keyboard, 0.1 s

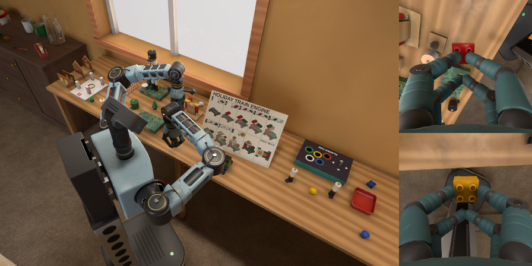R -106 1020 890, 0 100 0, 82 0 -57, 24, tips 19 -19 130, 19 21 131, -19 5 125, -19 -4 125. L -89 934 1075, 0 100 0, -22 0 -98, 5, tips 18 7 130, 19 -14 132, -19 -9 130, -19 1 129. Base. Camera 1163, 2 73 69, 100 -3 0

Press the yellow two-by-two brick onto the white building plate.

R> d10 r3 s21 x15 L> d20 f7 s18 e2 x5 index 0 1 -1 middle 0 1 -1
